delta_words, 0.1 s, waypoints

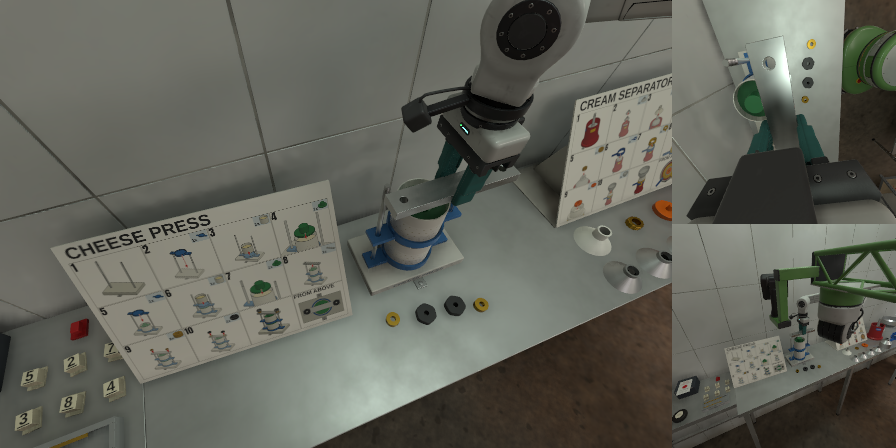R 171 351 304, 0 100 0, 36 0 -93, 36. Base. Camera 667, 0 83 56, 100 0 0

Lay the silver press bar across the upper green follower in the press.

R left 12 down 15 away 57 tipaway 0 close 35 B500500500
